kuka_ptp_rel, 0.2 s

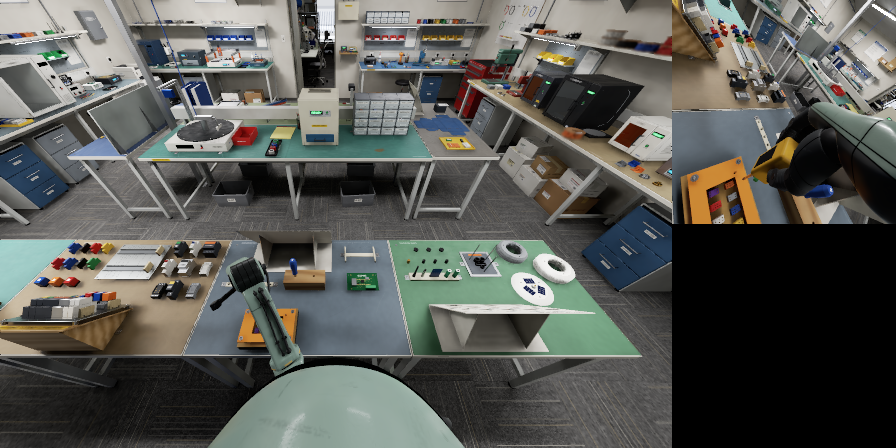R joints -33 10 118 2 -90 -6, 506 313 273, 3 -1 -100, 77 63 2, 36, tips 22 26 149, 31 81 150, 8 81 150, -13 52 67. Torso joints 800. Base. Head 0 45. Camera 112 0 983, 71 0 -71, 0 -100 0

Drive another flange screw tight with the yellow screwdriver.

PTP_REL {A1 -7.93, A2 -1.55, A3 1.83, A4 -10.26, A5 -0.54, A6 11.94}
GRIP(20.8)
SET_thumb({thumb_x -1.6, thumb_y -0.8, thumb_z -0.1})
